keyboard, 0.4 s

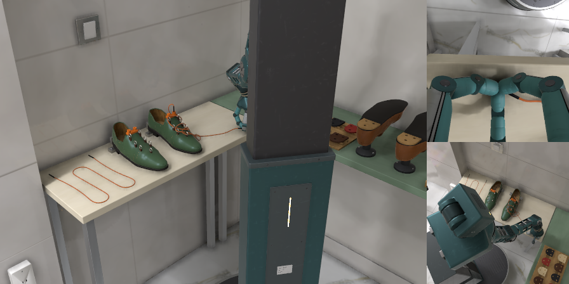R 115 932 1748, -13 99 -5, -94 -14 -32, 2, tips 0 -8 137, 8 5 138, -9 5 138. Base. Camera 934, -1 49 87, 100 1 0

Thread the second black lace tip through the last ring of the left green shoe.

> z11 thumb 0 -6 0 index 5 3 -1 middle -4 3 -1
